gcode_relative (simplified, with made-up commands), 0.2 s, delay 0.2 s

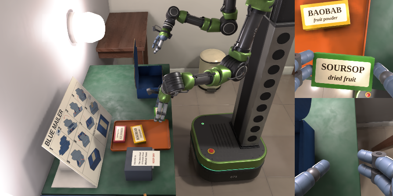R 494 -201 136, 50 -2 -87, -5 -100 0, 39, tips 0 -29 145, 12 28 146, -12 28 147. L 528 356 106, 30 2 -95, -4 -100 -3, 82, tips 0 49 146, 12 -50 147, -12 -50 147. Base. Camera 591 1269 953, -1 -77 -64, -100 6 -5

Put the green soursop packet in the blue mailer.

T1 G91 G1 X-0.2 Y-0.7 Z-0.1 A0.0 B0.0 C0.0 S39.3
T2 G91 G1 X-1.5 Y-52.6 Z2.8 A0.0 B0.0 C0.0 S66.9
